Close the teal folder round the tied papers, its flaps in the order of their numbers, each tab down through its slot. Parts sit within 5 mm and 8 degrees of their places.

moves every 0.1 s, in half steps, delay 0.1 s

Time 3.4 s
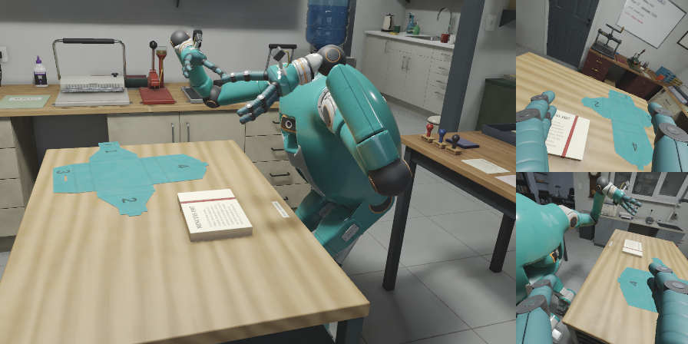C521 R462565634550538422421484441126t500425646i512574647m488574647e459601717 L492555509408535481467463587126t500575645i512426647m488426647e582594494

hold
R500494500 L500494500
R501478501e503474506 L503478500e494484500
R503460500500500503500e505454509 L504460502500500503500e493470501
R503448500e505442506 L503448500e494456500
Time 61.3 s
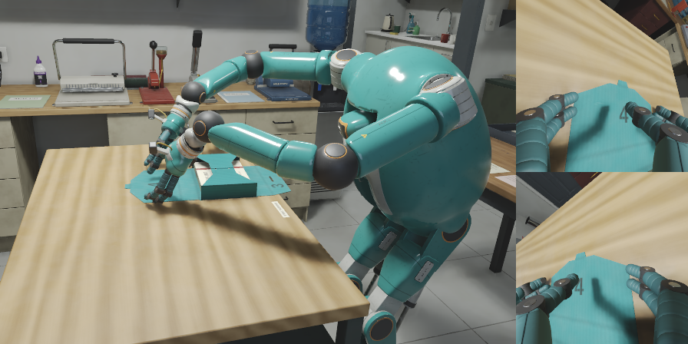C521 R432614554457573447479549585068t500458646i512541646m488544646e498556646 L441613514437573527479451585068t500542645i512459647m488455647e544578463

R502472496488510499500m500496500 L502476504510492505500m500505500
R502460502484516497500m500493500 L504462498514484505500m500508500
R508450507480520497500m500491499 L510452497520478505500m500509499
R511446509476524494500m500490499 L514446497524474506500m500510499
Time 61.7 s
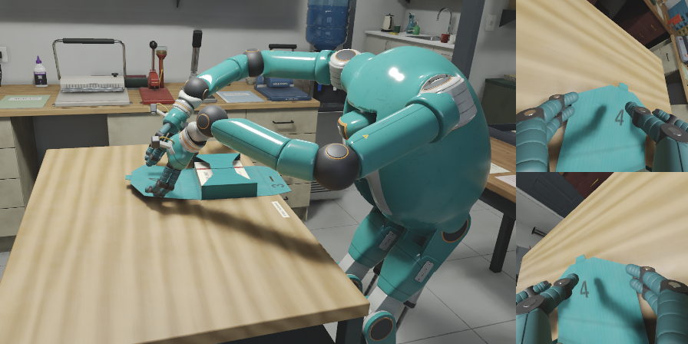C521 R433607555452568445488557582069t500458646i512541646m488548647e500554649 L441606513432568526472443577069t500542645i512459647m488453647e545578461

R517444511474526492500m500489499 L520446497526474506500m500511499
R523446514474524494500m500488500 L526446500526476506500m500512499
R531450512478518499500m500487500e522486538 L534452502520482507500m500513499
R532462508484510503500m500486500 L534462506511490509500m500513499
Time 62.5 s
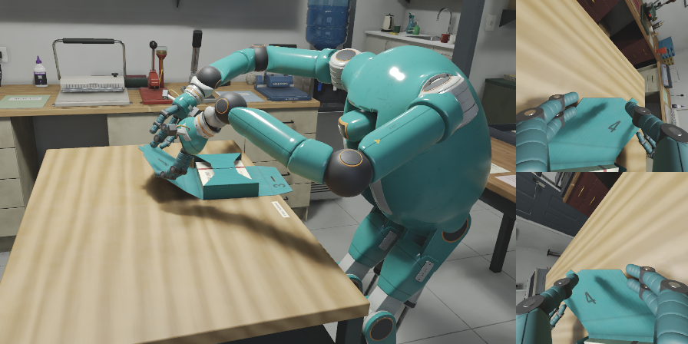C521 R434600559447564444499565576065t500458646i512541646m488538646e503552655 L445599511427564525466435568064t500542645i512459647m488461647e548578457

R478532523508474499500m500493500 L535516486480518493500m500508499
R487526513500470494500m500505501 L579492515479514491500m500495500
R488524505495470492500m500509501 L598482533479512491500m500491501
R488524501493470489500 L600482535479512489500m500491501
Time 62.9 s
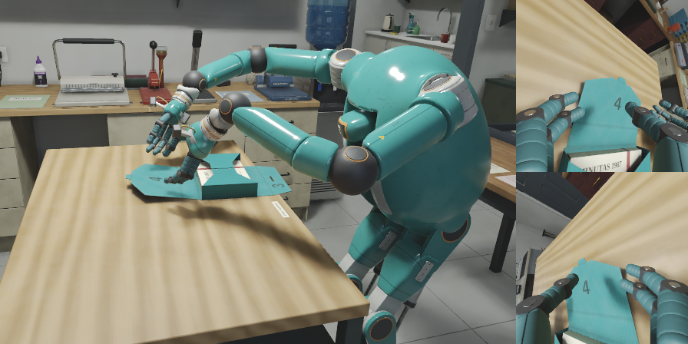C521 R431606562462567436485564576064t500458646i512541646m488536647e502554654 L458599512434572523472448581063t500542645i512459647m488464646e552574451

R490524501493468489500 L598482535481512489500
R492522501493468489500m500502500 L598482533481512489500
R492524501493468489500 L600482533479512489500
R492522499493470491500 L594482532479512489500
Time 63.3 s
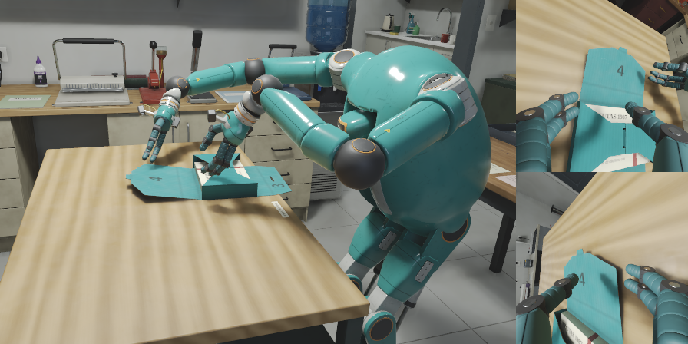C521 R429611562484565426474570567066t500458646i512541646m488540647e500565647 L480595519442580517476463590065t500542645i512459647m488459647e552569449

R496514498494482496500 L559490520
L520496507496502496500
L504500500
R500500502502500500500
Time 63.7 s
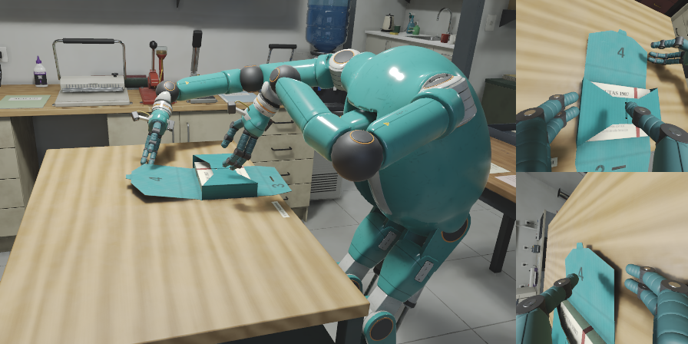C521 R429613561491563423470572563066t500458646i512541646m488540647e499567642 L487594522445582514477469592065t500542645i512459647m488459647e551567449

hold
hold
R506500470500500498500 L520502503494500498500t500504500i500496500m500496500
R512498445 L540504505490500493500t500513500i500488500m500487500
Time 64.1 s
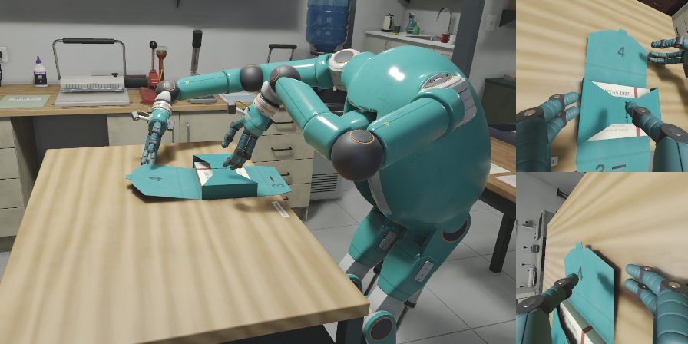C521 R429613560492564424471572563066t500458646i512541646m488540647e498567641 L489594522446583513477471593067t500542645i512458647m488459647e551566449

R519486455501496510500 L550506505489500491500t500520500i500480500m500480500
R521474487500494524500 L550508505487500491500t500526500i500475500m500475500
R520470503500494532500 L550506507487500491500t500518500m500481499
R524468506500492534500e515478549 L550506507489500491500
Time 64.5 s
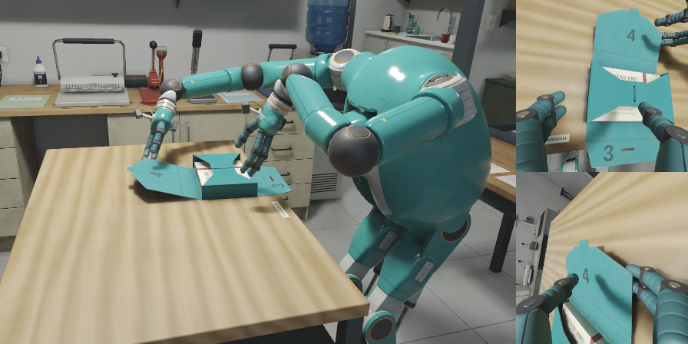C521 R433609554487563423461568562066t500458646i512541646m488540647e498566643 L498595523450587506476480595113t500566646i512436647m488436647e549565450

R538454505505480538500 L550508505489502491500t500503500
R554440508511470543500 L550508503487502491500m500499500e485476511
R567440511517470545500 L548506505487500491500e485458511
R575454513523474546500 L548506505489500491500e487456511
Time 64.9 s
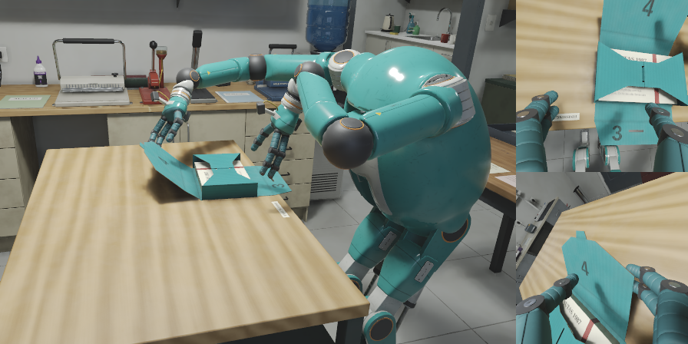C521 R442599555481562424433548557066t500458646i512541646m488541647e502559654 L509597524456590498476490596125t500572646i512430647m488429646e547562453

R579466513527480546500 L550506507489500491500e485456515
R583482514527486544500 L550510505489500489500e483458519
R579492511525492542500 L550508505489500489500e485458521
R565502510522496534500 L550510505489500491500e484460525
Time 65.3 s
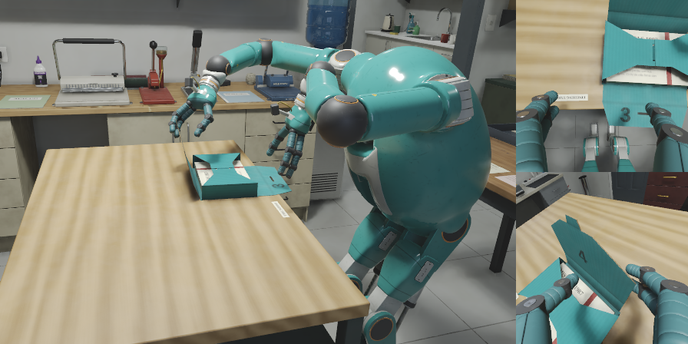C521 R459593559468567434416511552066t500458646i512541646m488542647e509547664 L520599525462592490475500597125t500572646i512430647m488429647e544553456

R506500500504498502500 L546512505489500491500e484462527
R445502490482502469500 L544520505489500491500e484468529
R415506484471508456500 L540522507490502493500e484470531
R415518486471512454500 L540526507492502493500e486474531
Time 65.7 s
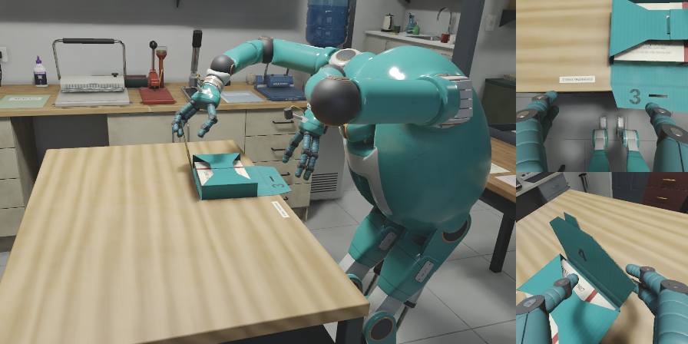C521 R457593558471567432417517553066t500458646i512541646m488541647e509545664 L530602526467593482475510596125t500572646i512430647m488429647e540545461

R423530487475518454500 L536534506494500494500e486484527
R428534493479522458500 L528538506e489502521
R440540522484520467500 L522544503
R453526551489518477500 L518542503
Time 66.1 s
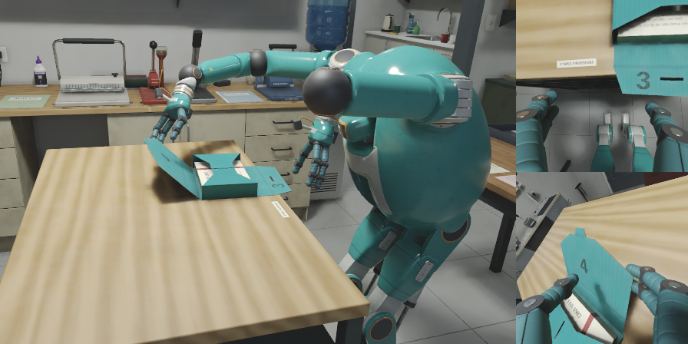C521 R441600556482562424435551557066t500458646i512541646m488541647e503556655 L537610527470593479476514596125t500572646i512430647m488429647e537542467

R481492547493528480500 L512526505
R506460524493542478500 L504510502
R517448509492548475500
R518452503492550473500
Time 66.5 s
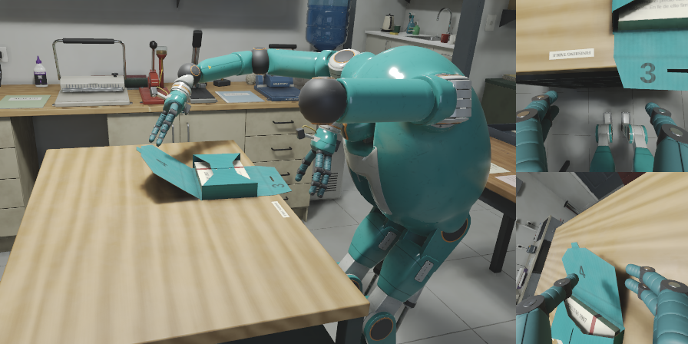C521 R437596564474561425460563566066t500458646i512541646m488541647e505554659 L539614528470593479476514596125t500572646i512430647m488429647e536547469

R514462495490550471500
R513470487490550471500
R512482477492548471500
R510486469490550471500
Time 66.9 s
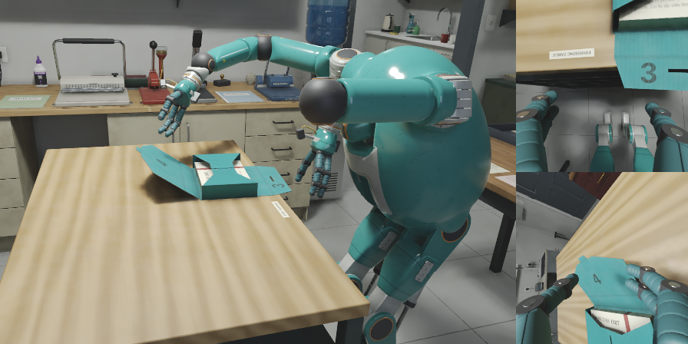C521 R440588562459564435504572569066t500458646i512541646m488541647e507541660 L539614527470593479476514596125t500572646i512430647m488429647e536547469

R508494464490550471500
R507496462490550471500
R505500460492550471500
R505498458492550471500
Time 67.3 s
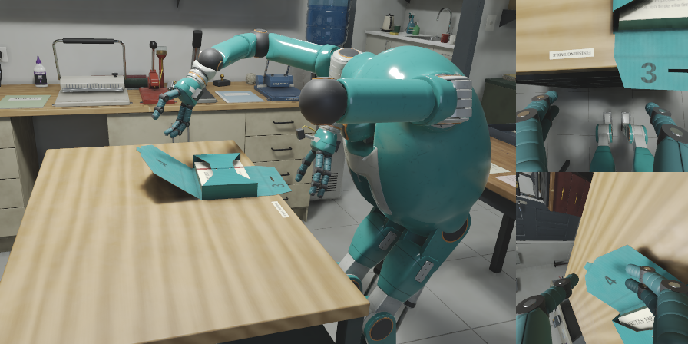C521 R442587555452569446538572558066t500458646i512541646m488541647e504539655 L539614527470593479476514596125t500572646i512430647m488429647e536547469

R505500458490550471500
R507498458490550471500
R505502458492550471500
R501506454492548473500e479494424
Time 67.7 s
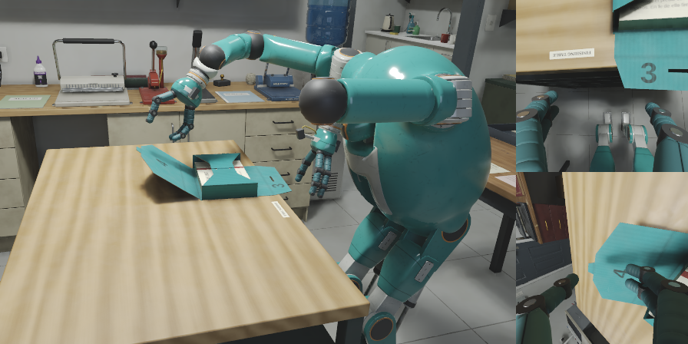C521 R443588546450578462573562529066t500458646i512541646m488541647e496540638 L539614527470593479476514596125t500572646i512430647m488429647e536547469

R490524443493538480500
R480538439495528486500
R485532461
R493512487500504498500
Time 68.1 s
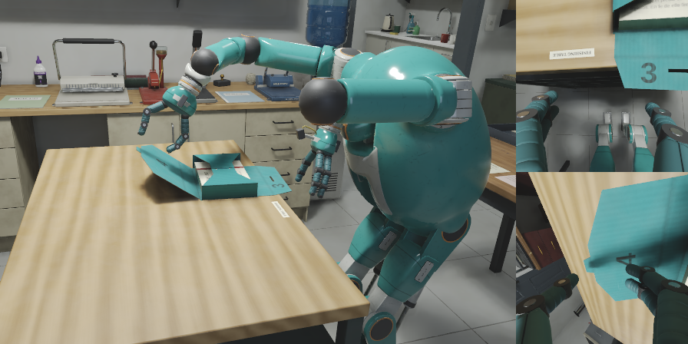C521 R440593535452582470584553510066t500458646i512541646m488541647e493541625 L539614527470593479476513596125t500572646i512430647m488429647e536547469

hold
hold
R480520497503496488500 L498504500
R460540493506494474500 L496508500
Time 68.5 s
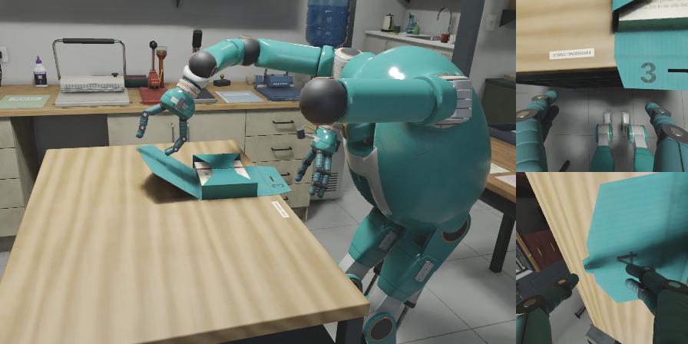C521 R438595535454584471586550511066t500458646i512541646m488541647e493543621 L539615527470593479476514596125t500572646i512430647m488429647e536547469

R464538496508494468500 L494510500
R482524499508494470500 L494510500
R500512500503496482500 L496510500
R510510501500498496500 L496510500
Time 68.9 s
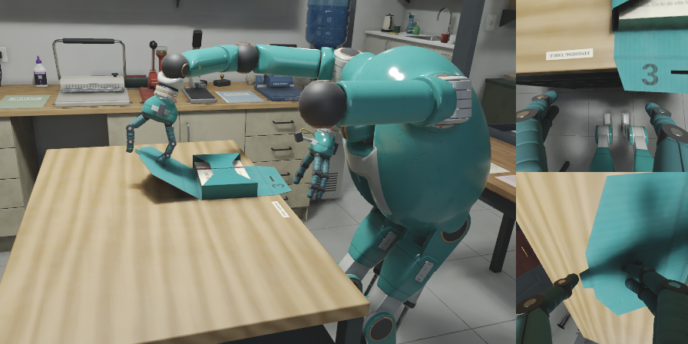C521 R434602534474593473593531516066t500458646i512541646m488541647e493547611 L538617527470593479476514596125t500572646i512430647m488429647e536548469

R512506503497502508500 L496508502
R512502503497504514500 L496508502
R512502503497504518500 L496510500
R514502503495504518500 L496510500
